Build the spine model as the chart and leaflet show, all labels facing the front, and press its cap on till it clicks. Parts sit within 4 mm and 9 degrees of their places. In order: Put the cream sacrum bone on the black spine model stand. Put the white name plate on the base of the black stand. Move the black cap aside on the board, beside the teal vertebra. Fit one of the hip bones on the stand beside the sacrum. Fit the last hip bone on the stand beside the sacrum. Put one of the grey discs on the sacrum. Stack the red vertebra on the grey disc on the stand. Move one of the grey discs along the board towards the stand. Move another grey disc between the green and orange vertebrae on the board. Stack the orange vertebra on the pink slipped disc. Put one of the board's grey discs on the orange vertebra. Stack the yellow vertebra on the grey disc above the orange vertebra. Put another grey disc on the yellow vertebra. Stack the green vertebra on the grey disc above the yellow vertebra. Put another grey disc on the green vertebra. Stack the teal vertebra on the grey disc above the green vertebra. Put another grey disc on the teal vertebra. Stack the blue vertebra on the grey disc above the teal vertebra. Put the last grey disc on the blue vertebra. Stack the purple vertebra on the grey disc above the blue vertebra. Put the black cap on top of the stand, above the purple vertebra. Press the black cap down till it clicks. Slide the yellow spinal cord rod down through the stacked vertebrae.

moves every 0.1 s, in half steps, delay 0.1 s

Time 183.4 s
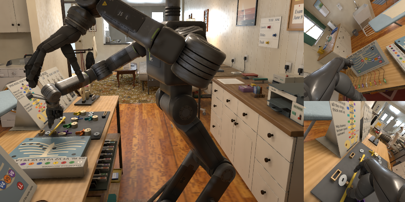C517 R363620561487599498483500598034t515513624i515580625m506543574r490540566l479539559e424557588 L437533407502600498596499529096t515512623i521394624m504394625r487393622l472396602e517522387

hold
R491512497t500503500i500497500
R485518496t501507499i501493499m500500498r500500498l500500498
R474534494500498500500t500502500i500498500m499500500r499500500l501500500
R463548492498496501500t500499500i500502500r500500501l500500501
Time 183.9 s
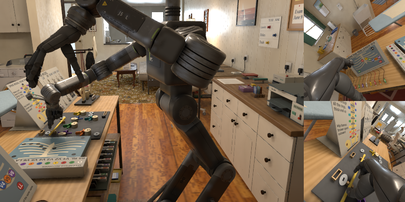C517 R361623560487599498482500598027t515517624i515575625m506543573r490540565l479539558e424558585 L437533407502600498596499529096t515512623i521394624m504394625r487393622l472396602e517522387

R465552492m500500501l500500501
R472548498500502500500t500502500i500497500r500500501
R481536504t500505500i500495500
R486526507
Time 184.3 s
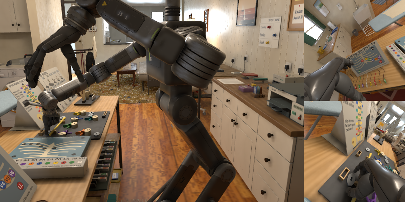C517 R357630559486599497481501598030t515516624i515577625m506543574r490540566l479539560e424559577 L437533407502600498596499529096t515512623i521394624m504394625r487393622l472396602e517522387

Rt500505500i500495500
Rt500499500i500498500
Rt500504499i500496499r500500499
Rt501509499i501493499m500500497r500500497l501500498
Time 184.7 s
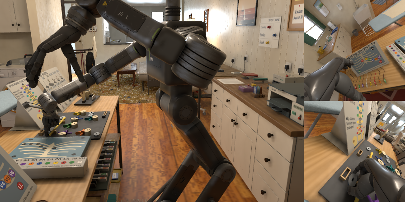C517 R357631559486599497481500598026t515518624i515573625m506543574r490540566l478539560e424560577 L437533407502600498596499529096t515512623i521394624m504394625r487393622l472396602e517522387

hold
Ri501492499m500500497r500500497l501501497
R488512504t500509499m500500497r500500497
R488506504i500491499m500500497l501500497
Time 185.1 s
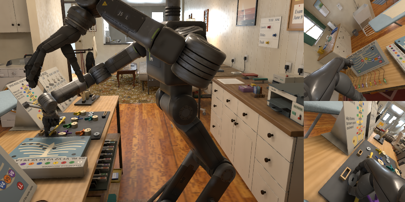C517 R357631559486599497481500598024t515519624i515572625m506543570r490540562l479540556e424560577 L437533407502600498596499529096t515512623i521394624m504394625r487393622l472396602e517522387

R488496501m500500497r500500497l500500498
R490474500500502500500e498486567
R494458499i501491498m500500497r500501497l500500498
R516464506
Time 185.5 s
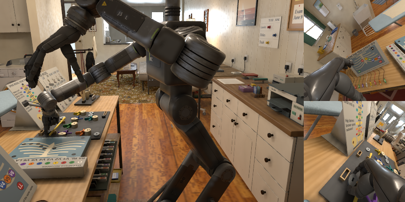C517 R357625560486599497482500598024t515520624i515573626m506543567r490540560l479540554e423557581 L437533407502600498596499529096t515512623i521394624m504394625r487393622l472396602e517522387

R541480513499502498500m500500497r500501497l500501498
R572496526499504498500
R593502533500506500500e544510620
R607506538502508499500m500501498r499501499l500501499e551506616
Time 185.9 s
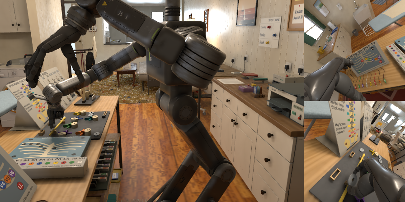C517 R372621564485599497484500599024t515519625i515572625m506543564r490541557l478541552e427559597 L437533407502600498596499529096t515512623i521394624m504394625r487393622l472396602e517522387

R607506535501508497500e553504604
R594508530e550502589
R570514524501504497500
R539530514
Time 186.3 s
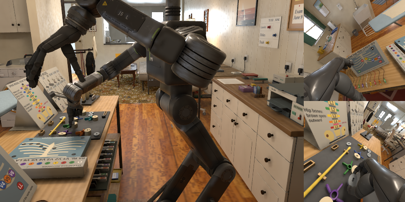C517 R391621571486599498487500599024t515519625i515572625m506544563r490542556l478541551e435560611 L437533407502600498596499529096t515512623i521394624m504394625r487393622l472396602e517522387

R515546504
R502548499
R497542499
R496528501
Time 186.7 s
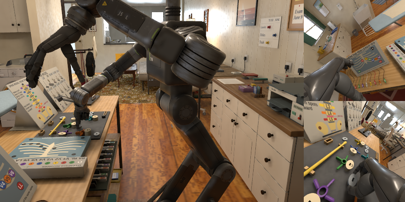C517 R395629572486599499489500599024t515519625i515572625m506544563r490542556l478541551e437564610 L436533407502600498596499529096t515512623i521394624m504394625r487393622l472396602e517522387

R497516499
hold
hold
hold
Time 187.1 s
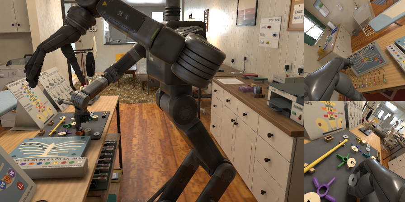C517 R396631572486599499489500599024t515519625i515572625m506544563r490542556l478541551e437564610 L437533407502600498596499529096t515512623i521394624m504394625r487393622l472396602e517522387

Rt500505499i501496499
Rt500499500i500499500
Ri500501500
Rt500498500i500502500
Rt500498500i500502500
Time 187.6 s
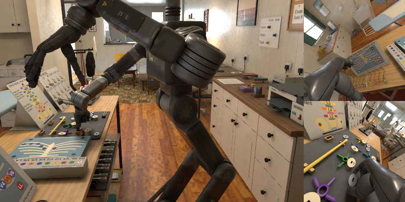C517 R396631572486599499489500599027t515517624i515574625m506544563r490542556l478541551e437564610 L437533407502600498596499529096t515512623i521394624m504394625r487393622l472396602e517522387

Rt500497500i500503500
Rt500495500i500506500m500499504r500500503l500499501
Rm500498507r500499504l501497503
Ri500504500m500499509r501497505l501498505
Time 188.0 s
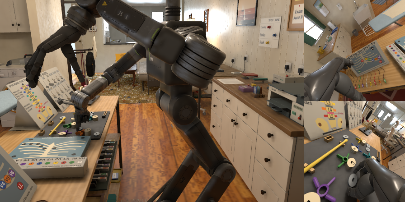C517 R396631572486599499489500599034t515513625i515580625m506543568r490541559l478539553e437564610 L437533407502600498596499529096t515512623i521394624m504394625r487393622l472396602e517522387

Rr500499506l501499503
R496504501m500501505l500500502
R496502501r500501503l500500502
R494498499r500500502
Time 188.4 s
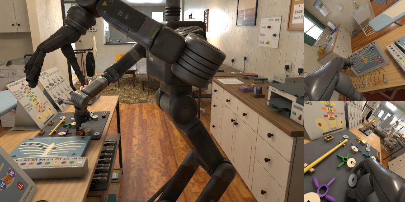C517 R395631572486599499489500599035t515512624i515581625m506543574r490540564l478539556e437564610 L437533407502600498596499529096t515512623i521394624m504394625r487393622l472396602e517522387

R496492498l501500502
R497484499r500500501l501500502
R496478501
R494480499
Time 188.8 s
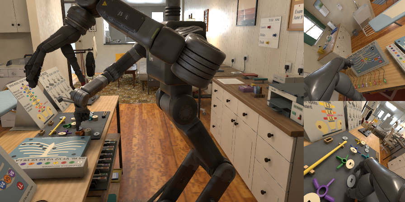C517 R395626572486599498489500599035t515512624i515581625m506544574r490540566l479539559e437563611 L437533407502600498596499529096t515512623i521394624m504394625r487393622l472396602e517522387

R494486499l500500501
R496492501
R496500501
hold
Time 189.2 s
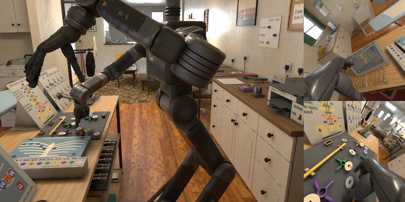C517 R395624572486599499489500599035t515512624i515581625m506544574r490540566l479539560e437562612 L437533407502600498596499529096t515512623i521394624m504394625r487393622l472396602e517522387

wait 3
Rt500498501i501504501m500500505
Rt500490501i503512501m499505522
Rt500482500i505520500m498527543
Rt500479498i506519499m498552545
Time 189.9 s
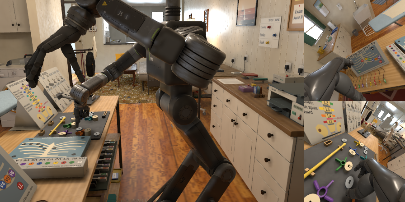C517 R395624572486599499489500599053t515503626i517593627m505548597r490540566l479539560e437562612 L437533407502600498596499529096t515512623i521394624m504394625r487393622l472396602e517522387

Ri506512498m500556528
Ri504505499m502535508
Rm502518500
hold
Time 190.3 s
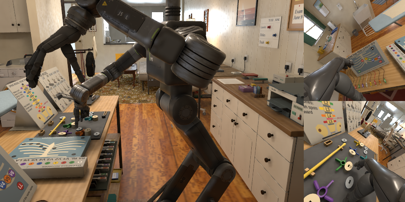C517 R395624572486599499489500599096t515489623i523605625m506602625r490540566l479539560e437562612 L437533407502600498596499529096t515512623i521394624m504394625r487393622l472396602e517522387

Rt500502501i500496501m501496500
R496504498500498500500t500507501i500490501m500489500
R496502498498494501500t500511501i500486501m500489500e510486532
R498500497499486503500t500513501i501489500m500489500
